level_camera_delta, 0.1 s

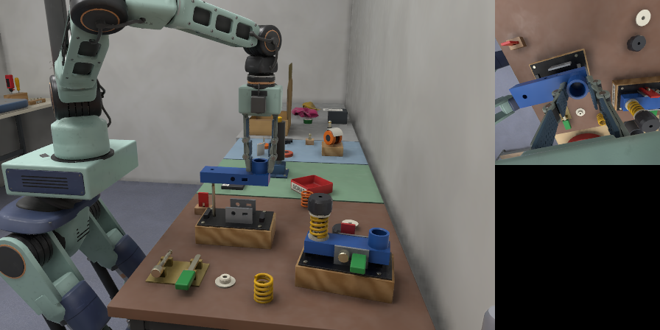R 28 282 935, -1 100 0, 99 1 -16, 38. Base. Camera 483, 0 29 96, 100 1 0

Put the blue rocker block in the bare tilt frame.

R500502500500500502486 B500500500
